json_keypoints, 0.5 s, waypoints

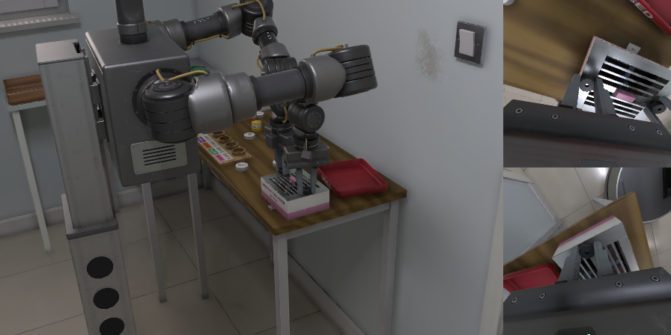R 444 -49 855, 0 0 -100, -98 19 0, 24. L 434 91 856, 0 0 -100, 22 -98 0, 23. Base. Camera -133 -1324 1592, 29 86 -43, 94 -34 -5
{"right": {"points": [444.5, -49.5, 975.3, 465.5, -53.1, 855.2, 422.8, -44.9, 855.4]}, "left": {"points": [433.8, 90.2, 976.2, 438.5, 69.5, 856.1, 428.9, 111.6, 856.3]}, "base": [0.0, 0.0, 0.000]}

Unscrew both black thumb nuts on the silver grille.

{"right": {"points": [444.2, -50.3, 975.2, 456.7, -33.6, 855.3, 431.9, -66.3, 855.2]}, "left": {"points": [433.2, 89.8, 976.1, 452.4, 85.3, 856.1, 413.3, 94.7, 856.2]}, "base": [0.1, 0.0, 0.000]}
